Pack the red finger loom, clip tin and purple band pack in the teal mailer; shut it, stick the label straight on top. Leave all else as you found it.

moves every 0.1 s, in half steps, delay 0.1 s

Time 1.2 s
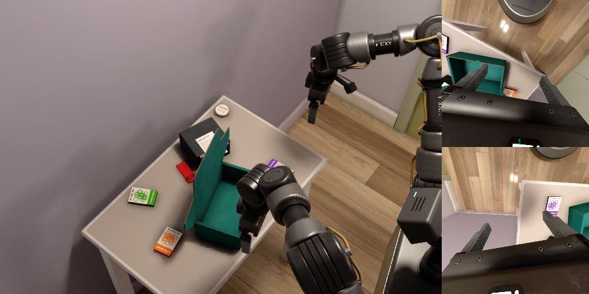C554 R564841532500600500461500408110e624754516 L513831425500600500461500408110e536741362

hold
R500496500 L500498500
R500490500e500490500 L500490500e500490500
R500480500e500480500 L500480500e500480500
R500470500e501470502 L500470500e500470500
R502464499e500464500 L502462499e500462500
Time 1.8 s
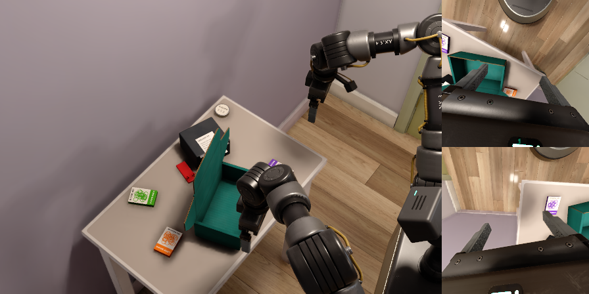C554 R564839532500600500461500408110e624752516 L513829426500600500461500408110e536739362

R500454500e502456499 L502454499e502456499
R500446500e500450496 L499446498e504452498
R499446498e500450496 L499446498e504452498
R499450498e501452497 L500450500e502454499
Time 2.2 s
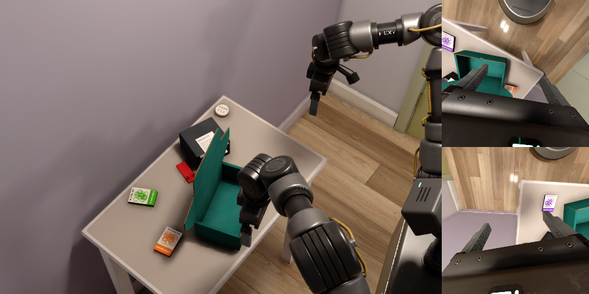C554 R564830532500600500461500408110e624744515 L513820426500600500461500408110e537731362

R500454500e500456500 L500454500e500456500
R500458500e501458502 L500458500e498458501
R500458500e501458502 L500458500e498458501
R502456499e500456500 L500456500e500456500
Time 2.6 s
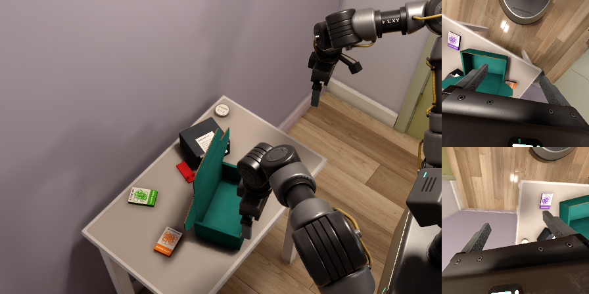C554 R564821532500600500461500408110e624735515 L513810425500600500461500408110e537721362

R500456500e500456500 L500456500e500456500
R499454498e500456500 L500456500e500456500
R500456500e500456500 L500458500e500456500
R500454500e500454500 L500456500e500454500
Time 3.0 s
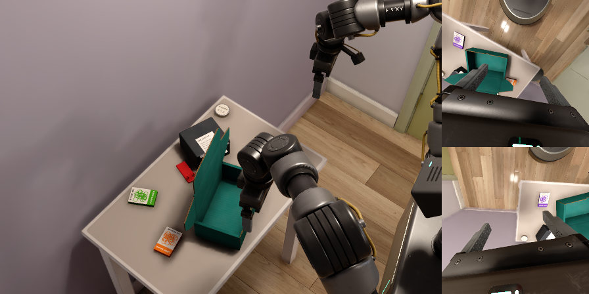C554 R564812532500600500461500408110e624726515 L513801426500600500461500408110e537712362

R500458500e500456500 L499456498e500454500
R499456498e500456500 L499454498e500456500
R502458499e500458500 L500458500e500458500
R500456500e500458500 L500458500e500458500
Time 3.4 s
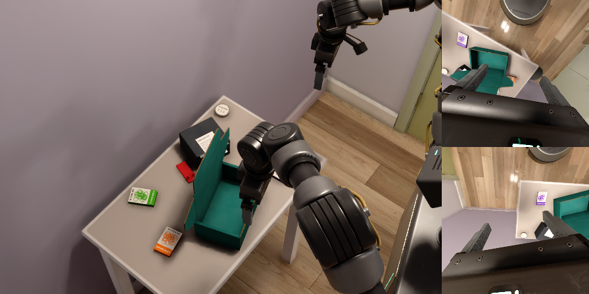C554 R564803532500600500461500408110e624717515 L513792425500600500461500408110e537703362

R500456500e500458500 L502458499e500458500
R500458500e501458502 L502458499e500458500
R500458500e500456500 L500456500e500456500
R499456498e500456500 L500456500e500456500
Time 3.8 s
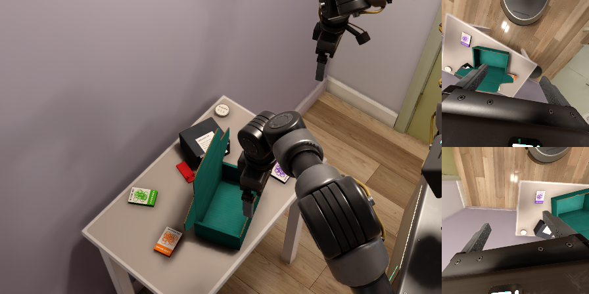C554 R564794532500600500461500408110e624708515 L513783426500600500461500408110e537695362

R499456498e500456500 L500456500e500456500
R502458499e501458502 L500458500e500456500
R502456499e500456500 L499458498e500456500
R500458500e500456500 L500458500e498456501
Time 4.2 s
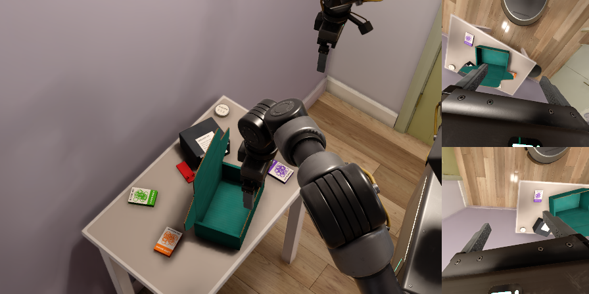C554 R564785532500600500461500408110e624699515 L513775426500600500461500408110e537686362

R500464500e497460504 L500464500e496458502
R500474500e498470505 L500474500e495468503
R500484500e499482503 L499486498e496480500
hold
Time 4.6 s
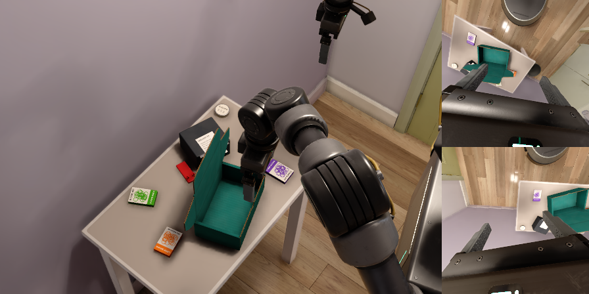C554 R564778532500600500461500408110e624691516 L513767426500600500461500408110e536678363

hold
hold
hold
hold
B503500499
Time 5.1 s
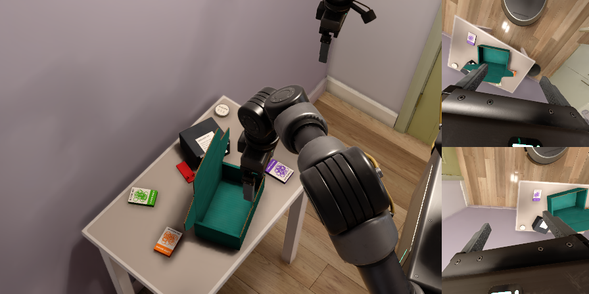C554 R564777532500600500461500408110e624690516 L513767425500600500461500408110e536677362

B513500497
L498500501 B529500493
B542500490
B547499488
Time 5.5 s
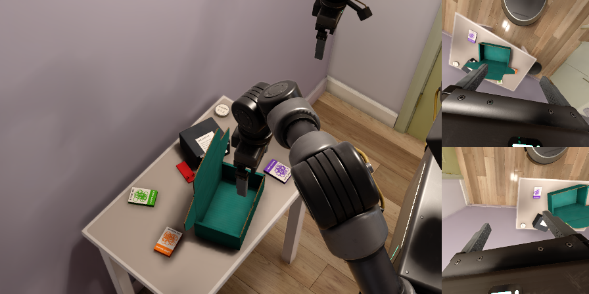C554 R560776535499600500460500409110e619690518 L507766429499600500460500409110e531677365

B544499489
B535500493
B519500497
hold
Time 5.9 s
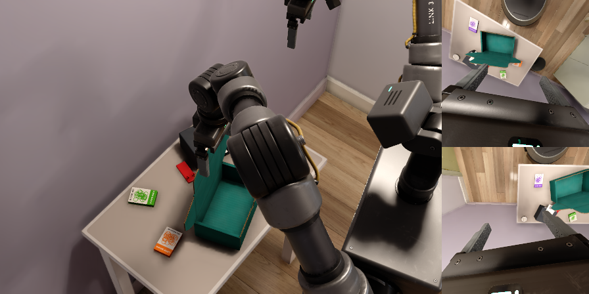C554 R545778546501600499457500410110e606690526 L489768442501600499457500410110e513677376

hold
hold
hold
hold
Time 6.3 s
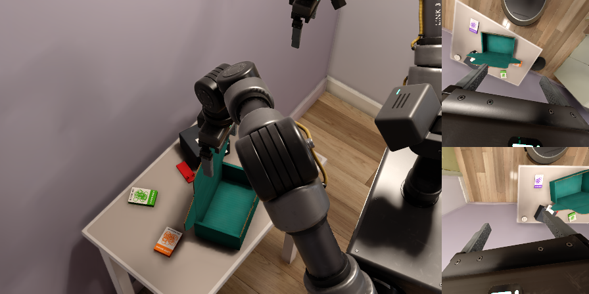C554 R548776544500600500457500410110e606690526 L492766440500600500457500410110e512677377

hold
hold
R504496496
hold
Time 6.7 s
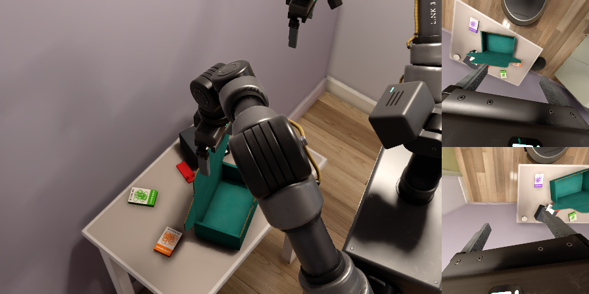C554 R546777545500600500457500410110e606690526 L491767441500600500457500410110e512677377

hold
hold
R499500503
R506500504501500502500
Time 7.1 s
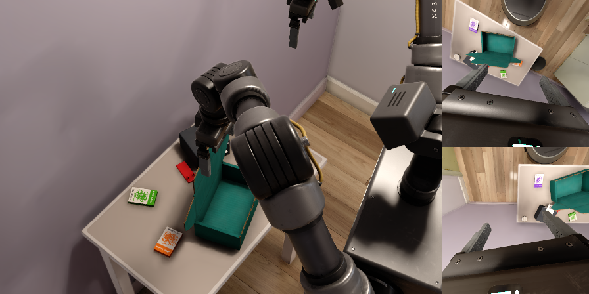C554 R546777545500600500457500410110e606690526 L491767441500600500457500410110e512677377

R515500508500502504500
R524502517500504509500
R530506525499504512500e553514507
R536510532498504514500e564518508
